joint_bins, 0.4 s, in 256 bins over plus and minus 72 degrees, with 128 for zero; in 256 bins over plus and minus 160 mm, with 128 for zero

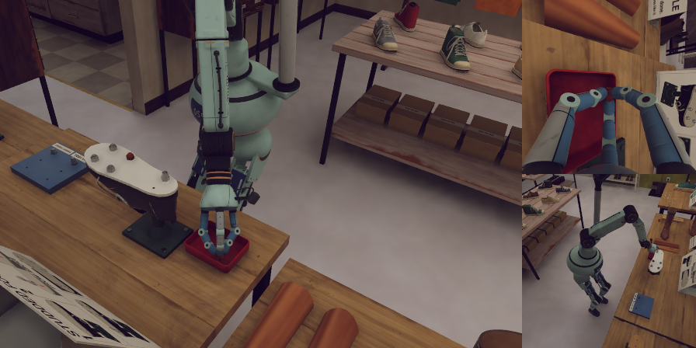R joints -41 50 104 1 -24 52, 466 449 822, 50 50 -71, 86 -35 36, 8, tips 0 -12 147, 11 6 147, -10 6 146. Torso joints 283. Base. Camera 946 901 1561, -64 -47 -61, -63 77 6

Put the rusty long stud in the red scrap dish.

128 129 127 128 128 128 23 128 117 132 140 135 133 116 135 135 128 128 128 128
